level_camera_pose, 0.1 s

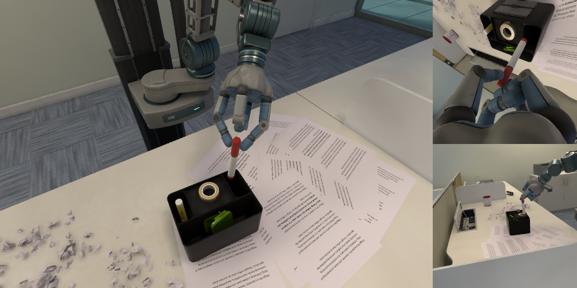R 31 347 342, -21 66 -72, 96 -2 -29, 12, tips 0 -16 157, -14 0 121, 0 15 159, 23 0 95. Camera 594, -3 72 69, 100 4 0
R508587335479566428596498471012t500500500i500500500m500500500r500500500

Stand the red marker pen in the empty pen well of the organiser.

R509591336484565426595490471000t500508496i494500489m500486493r500500504
